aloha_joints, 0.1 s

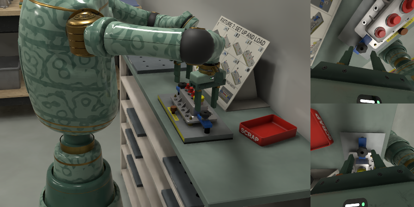R joints 102 38 -108 111 115 -89 169, 433 -154 107, 1 0 -100, -94 -35 -1, 52. L joints 69 29 -69 113 120 -133 -108, 405 100 108, -1 0 -100, -82 -58 0, 52. Torso joints 353. Base. Camera 90 -1375 691, 13 90 -42, 99 -13 3
[1.208, 0.502, -1.211, 1.975, 2.093, -2.323, -1.882, 0.47, 1.781, 0.659, -1.885, 1.945, 2.002, -1.554, 2.951, 0.47, 0.353, 0.000, 0.000, 0.000]

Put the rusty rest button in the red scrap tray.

[1.328, 0.568, -1.231, 2.059, 2.241, -2.323, -1.820, 0.47, 1.799, 0.617, -1.856, 1.988, 2.037, -1.594, 2.824, 0.47, 0.353, 0.000, 0.000, 0.000]
